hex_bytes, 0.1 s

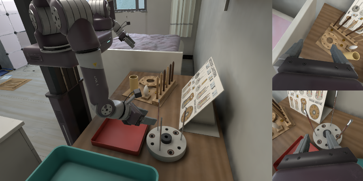R 34 430 493, 70 59 40, 49 0 -87, 55. L -38 313 1226, 68 73 -3, -3 -2 -100, 94. Base. Camera 598, -2 52 86, 100 4 0

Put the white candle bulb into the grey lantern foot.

8057FC80680080080069F8007F88058008008000008007EB7F4
